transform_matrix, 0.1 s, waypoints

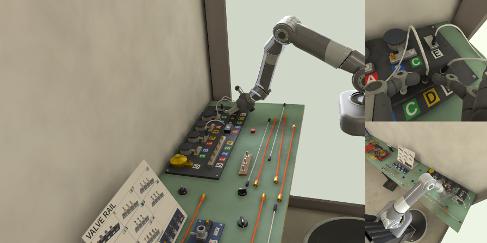R 708 -345 62, 64 -41 -65, -51 -86 4, 23, tips 0 -24 158, 30 123 158, 0 22 160, -30 123 159. Base. Camera 273 1548 1019, 33 -82 -46, -94 -32 -12
matrix: 0.574 -0.514 0.638 0.708 -0.308 -0.857 -0.414 -0.345 0.759 0.041 -0.650 0.062; gripper: 0.023; thumb: 0.000 -0.024 0.158; index: 0.030 0.123 0.158; middle: 0.000 0.022 0.160; ring: -0.030 0.123 0.159
base: 0.000 0.000 0.000

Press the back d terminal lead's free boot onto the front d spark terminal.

matrix: 0.649 -0.447 0.616 0.709 -0.310 -0.895 -0.322 -0.345 0.695 0.018 -0.719 0.066; index: 0.030 0.125 0.156; middle: 0.000 0.022 0.161; ring: -0.030 0.125 0.156
